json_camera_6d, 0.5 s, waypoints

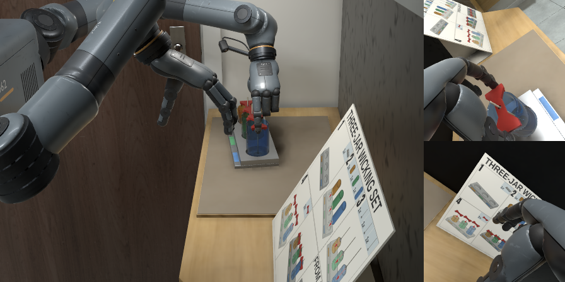R -27 -37 1144, 4 90 44, 99 2 -14, 96, tips 17 -13 122, 29 106 123, 6 107 125, -18 107 121. L 113 -52 1549, 5 90 44, -8 -44 90, 45, tips 17 -6 123, 27 -90 125, 6 -44 66, -13 -42 59. Base. Camera 753, -4 -90 -44
{"right": {"position": [-0.027, -0.037, 1.144], "rotation": [0.132, -0.441, 0.888, 0.990, 0.021, -0.137], "gripper": 0.096, "thumb": [0.017, -0.013, 0.122], "index": [0.029, 0.106, 0.123], "middle": [0.006, 0.107, 0.125], "ring": [-0.018, 0.107, 0.121]}, "left": {"position": [0.113, -0.052, 1.549], "rotation": [-0.996, 0.077, -0.054, -0.082, -0.436, 0.896], "gripper": 0.045, "thumb": [0.017, -0.006, 0.123], "index": [0.027, -0.090, 0.125], "middle": [0.006, -0.044, 0.066], "ring": [-0.013, -0.042, 0.059]}, "base": [0.000, 0.000, 0.000]}

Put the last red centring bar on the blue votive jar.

{"right": {"position": [-0.027, -0.037, 1.144], "rotation": [0.132, -0.441, 0.888, 0.990, 0.021, -0.137], "gripper": 0.096, "thumb": [0.017, -0.013, 0.122], "index": [0.029, 0.106, 0.124], "middle": [0.006, 0.107, 0.125], "ring": [-0.018, 0.107, 0.121]}, "left": {"position": [0.113, -0.051, 1.550], "rotation": [-0.996, 0.076, -0.053, -0.081, -0.435, 0.897], "gripper": 0.051, "thumb": [0.016, -0.001, 0.123], "index": [0.028, -0.094, 0.125], "middle": [0.006, -0.044, 0.065], "ring": [-0.013, -0.042, 0.059]}, "base": [0.000, 0.000, 0.000]}
